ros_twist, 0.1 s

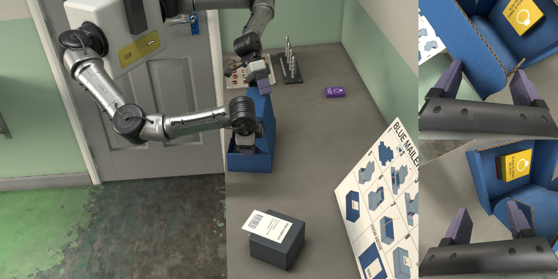R 633 -119 966, -19 38 -91, -40 81 42, 59. L 562 78 1017, 51 -37 -77, -62 45 -64, 80. Base. Camera 1242 -997 1776, -53 61 -59, 80 59 -11

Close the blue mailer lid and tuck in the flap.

right_twist: {linear: {x: -0.048, y: -0.027, z: -0.044}, angular: {x: 0.00, y: 0.00, z: 0.00}}
right_gripper: {position: 0.059}
left_twist: {linear: {x: -0.078, y: -0.036, z: -0.018}, angular: {x: -0.06, y: 0.01, z: 0.01}}
left_gripper: {position: 0.070}
cmd_vel: {linear: {x: 0.000, y: 0.000}, angular: {z: 0.00}}
